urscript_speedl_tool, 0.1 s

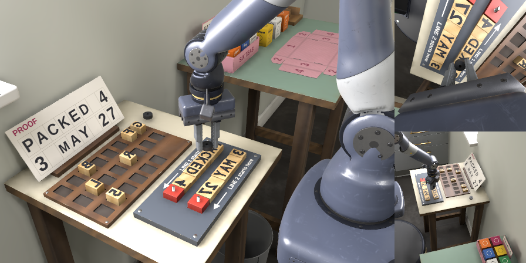R 15 535 723, 0 100 1, -96 1 -28, 24. Base. Camera 607, -1 57 82, 100 1 0

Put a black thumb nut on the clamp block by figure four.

speedl(in_tool([0.128, 0.175, 0.000, -0.01, -0.02, -0.62]), a=5)
rq_move(212)
set_base([0.000, 0.000, 0.00])
